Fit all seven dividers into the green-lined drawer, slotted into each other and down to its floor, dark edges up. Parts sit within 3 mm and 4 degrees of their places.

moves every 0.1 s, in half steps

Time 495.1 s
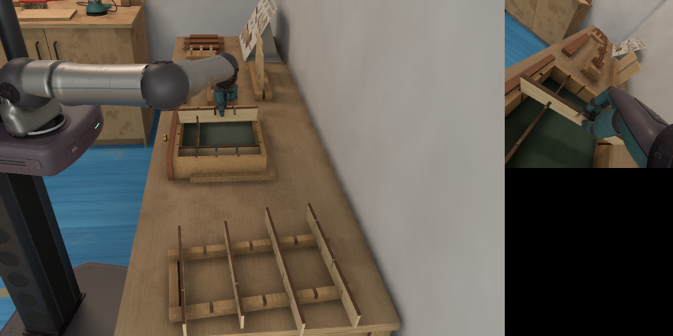C535 R480655554502600506493494600001t515537624i525553626m505553625r490543556l479539555e459585442

R498508499
R498506499
R499504498
R498504499
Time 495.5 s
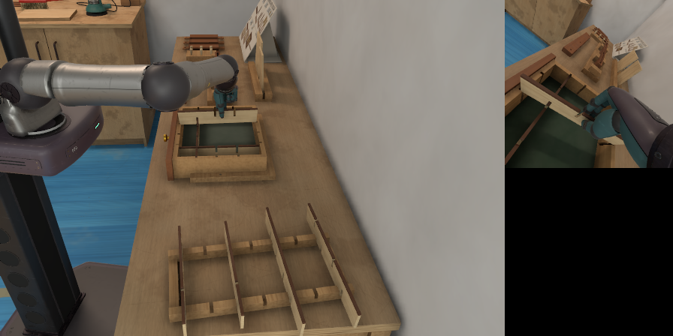C535 R480657554502600506493494600001t515537624i525553626m505553625r490543556l479539555e459586442

R498506499
R498508499
R498510499
hold
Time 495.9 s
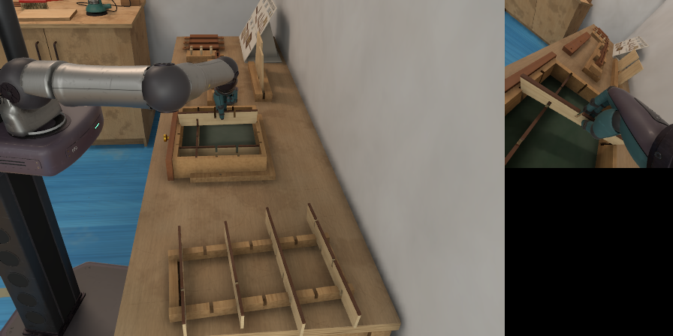C535 R480658555502600506493494600001t515537624i525553626m505553625r490543556l479539555e459586442

R498504499
hold
hold
hold
R499508498
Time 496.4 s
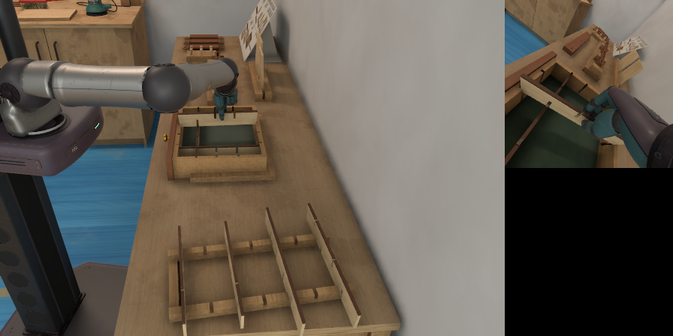C535 R480659555502600506493494600001t515537624i525553626m505553625r490543556l479539555e459587442

R499518498501500502500
R499530498501500504500
R499536498
R499538498
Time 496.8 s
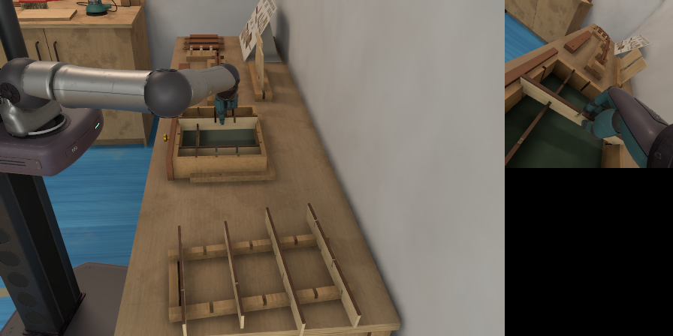C535 R480663554500600506493494600001t515537624i525553626m505553625r490543556l479539555e460590443

R498538499
R498534499500500500500
R498530499
R498524499
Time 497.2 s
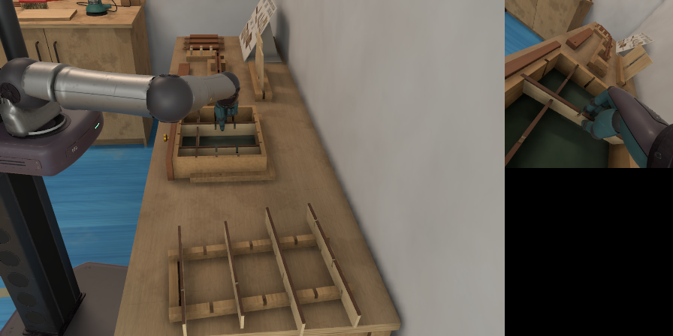C535 R480669554500600506493494600001t515537624i525553626m505553625r490543556l479539555e460593443

R498516499
R498510499
R499506498e502516499
R499504498e499516498
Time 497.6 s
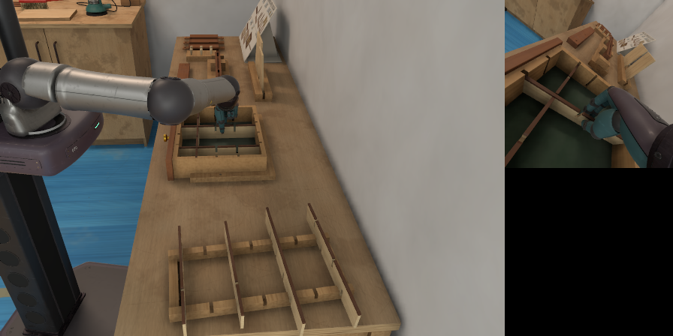C535 R480671554500600506493494600001t515537624i525553626m505553625r490543556l479539555e460594444

Re499512498
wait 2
Rt501510497i499495498m500496498l500499501
Rt499500500i500499500m500499500l500500501
Rt500498500i500502500m500502500l500501500
Rt500496500i500504500m500504500l500501499
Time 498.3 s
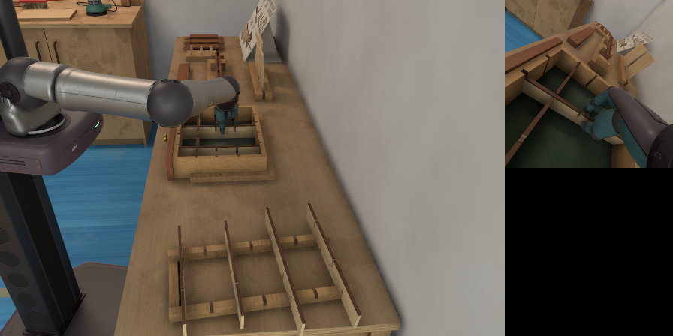C535 R480671554500600506493494600005t514535625i525554626m505555626r490543556l479540556e460596443

Rt500490499i499513499m500511499r500499502l500500501
Rt501486500i500519500m500515500r500498505
Rt500491500i499512499m501511500r500499504
Rt500497500r500497504l501500502
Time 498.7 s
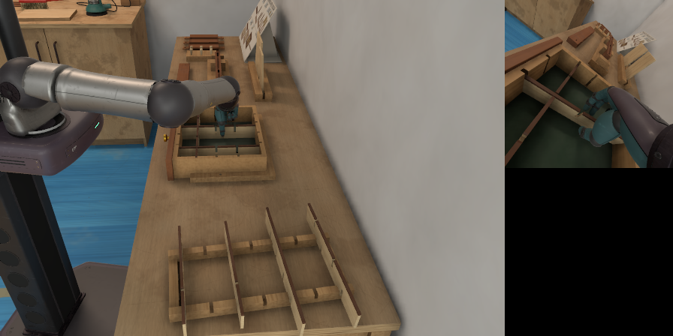C535 R480672554500600506493494600032t515523624i524570625m506569625r490541560l478539557e460596443

Ri499499500r500498504
hold
R498484499r500500502l500500501
R498462499r500500502l500500501
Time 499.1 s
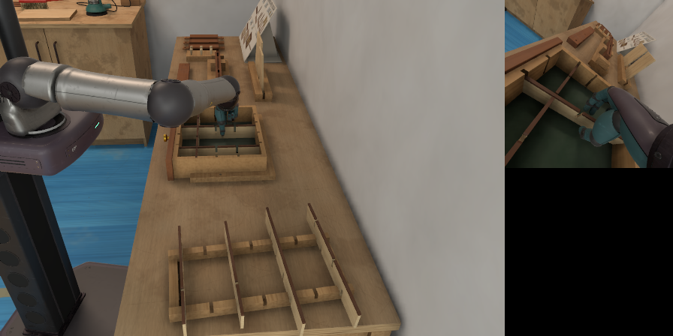C535 R480671554500600506493494600031t515524624i524569626m506570625r490539564l479539559e460595443

R501434489500502500500
R509408473500506500500r500501501
R524408444500512500500r500501501
R540428415500520500500e470458427
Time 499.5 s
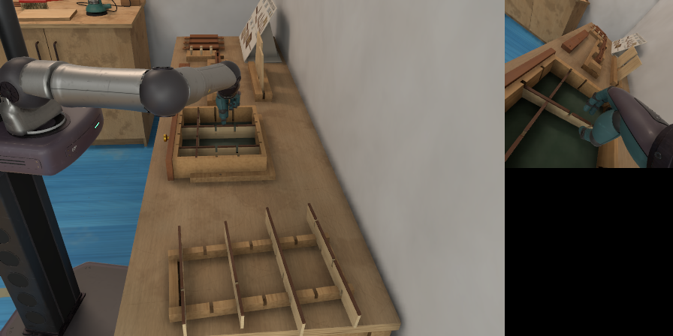C535 R482658550500600506497494600031t515524624i524569626m506570625r490540566l479539559e459587440

R551460389498526501500
R558482375498532501500
R563492370498534501500
R562498368498536501500e450486414
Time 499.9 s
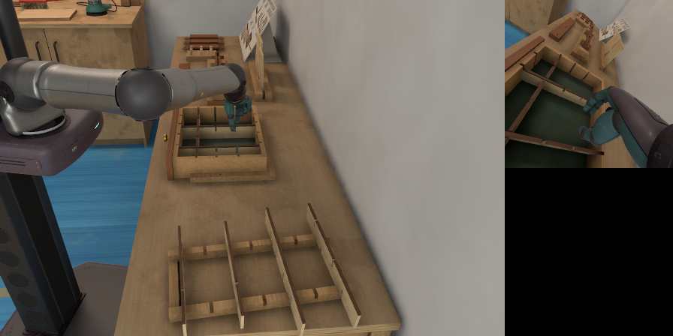C535 R492655531501600505513495599031t515524624i524569626m506570625r490540566l479539559e452583426

R562498368498538501500
R562498368498540501500
R562498368498542501500
R562500368498542501500e452484442
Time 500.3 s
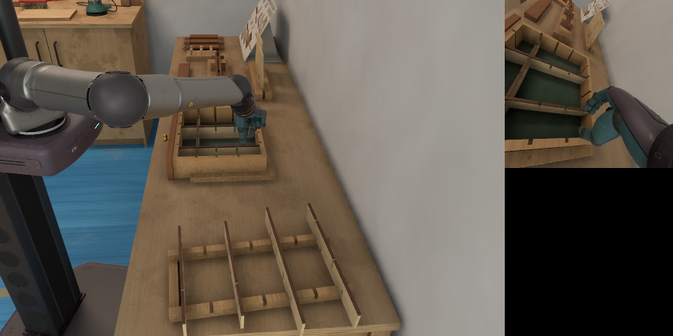C535 R502655510501600504535496594031t515524624i524569626m506570625r490540566l479539559e444580414

R562500368498542501500e453486448
R562498368498544501500e457488455
R562498368498544501500
R563498370498544501500
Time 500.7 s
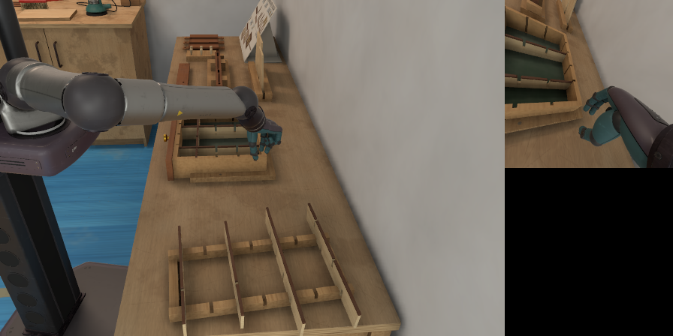C535 R512655489501600503556497583031t515524624i524569626m506570625r490540566l479539559e437578406

R563498370498544501500
R563498370498544501500
R562498368498544501500e476492481
R561500370498544501500e484498486
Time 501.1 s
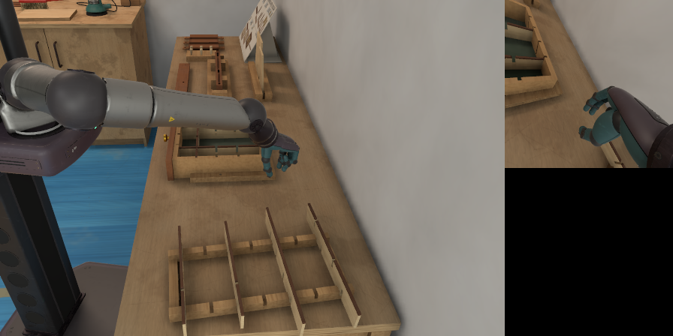C535 R522655468501600502574498567031t515524624i524569626m506570625r490540566l479539559e432575402

R562500368498544501500
R563498370498542501500
R563498370498542501500
R563500370498540501500
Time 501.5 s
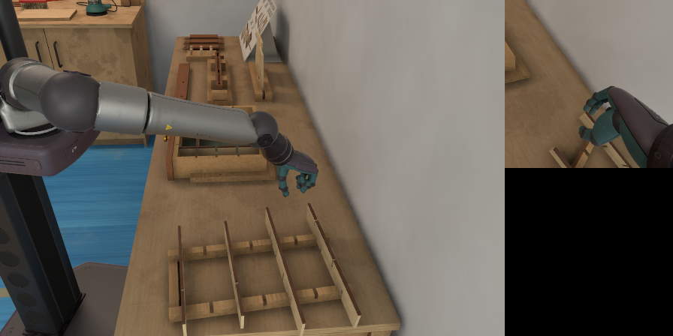C535 R532655447501600501588499548031t515524624i524569626m506570625r490540566l479539559e430575401

R563504370498538501500e511520503
R563510370498536501500e516534504
R561516372500534500500e520546505
R558520375500532500500e525550510
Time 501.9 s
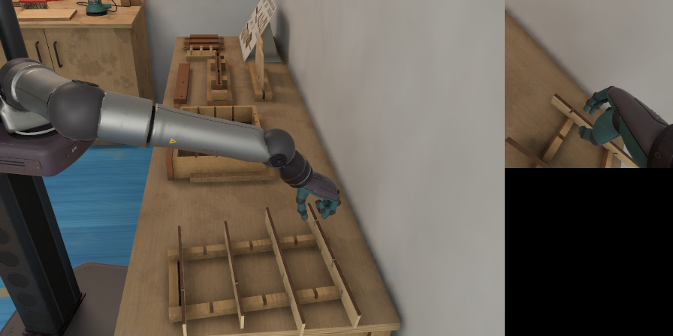C535 R542657426500600501596499529031t515524624i524569626m506570625r490540566l479539559e432579401

R553522389500528500500e529552515
R544520408498520501500
R531514436498512501500
R516506465
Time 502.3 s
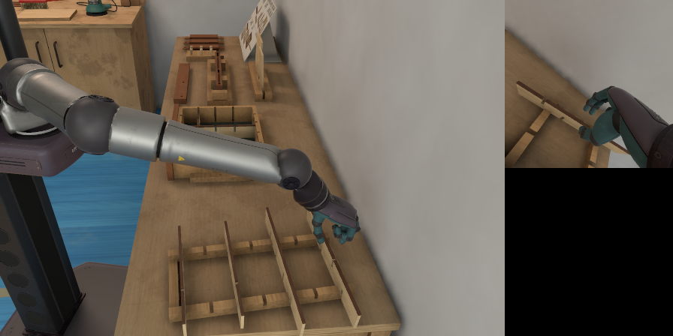C535 R549660411500600501598500519031t515524624i524569626m506570625r490540566l479539559e436587404

hold
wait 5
R499498502
hold
R497498505
